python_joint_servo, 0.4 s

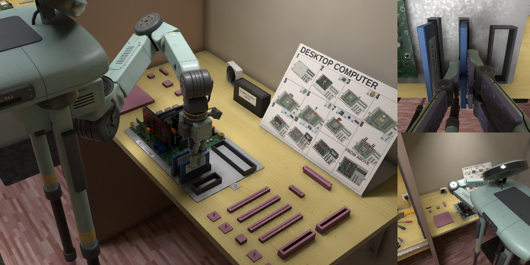R joints -34 107 69 141 63 90 -110, 435 -185 922, 0 1 -100, 0 -100 -1, 6. Torso joints 620. Base. Camera -156 -1000 1761, 48 65 -60, 80 -59 0
arm.servo_j([-0.592, 1.867, 1.207, 2.455, 1.103, 1.565, -1.915])
arm.gripper.move(0.006)
torso.move(0.620)
base.move(0.000, 0.000, 0.000)

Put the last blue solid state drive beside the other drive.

arm.servo_j([-0.599, 1.861, 1.204, 2.457, 1.102, 1.563, -1.911])
arm.gripper.move(0.021)
